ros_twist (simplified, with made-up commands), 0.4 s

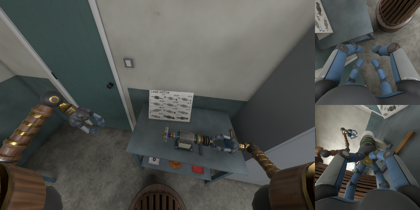R 470 -425 114, 17 98 1, -39 8 -92, 26, tips 0 -23 177, 23 -4 177, 3 23 177, -22 2 177. L 493 395 287, 0 -43 -90, -96 -25 12, 42, tips 0 31 179, 31 0 179, 0 -31 179, -31 0 179. Base. Head 0 46. Camera 114 1 895, 69 0 -72, 0 -100 0

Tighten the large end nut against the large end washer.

right_twist: {linear: {x: 0.000, y: 0.000, z: -0.001}, angular: {x: -0.02, y: -0.06, z: 0.00}}
right_gripper: {position: 0.032}
right_thumb: {thumb_x: 0.000, thumb_y: -0.016, thumb_z: 0.005}
right_index: {index_x: 0.019, index_y: -0.004, index_z: 0.005}
right_middle: {middle_x: 0.004, middle_y: 0.017, middle_z: 0.005}
right_ring: {ring_x: -0.017, ring_y: 0.003, ring_z: 0.006}
left_twist: {linear: {x: 0.000, y: -0.001, z: 0.000}, angular: {x: 0.00, y: 0.00, z: 0.00}}
left_gripper: {position: 0.043}
left_thumb: {thumb_x: 0.000, thumb_y: 0.000, thumb_z: 0.000}
left_index: {index_x: 0.000, index_y: 0.000, index_z: 0.000}
left_middle: {middle_x: 0.000, middle_y: 0.000, middle_z: 0.000}
left_ring: {ring_x: 0.000, ring_y: 0.000, ring_z: 0.000}
cmd_vel: {linear: {x: 0.000, y: 0.000}, angular: {z: 0.000}}
head: {pan: 0.00, tilt: 0.00}
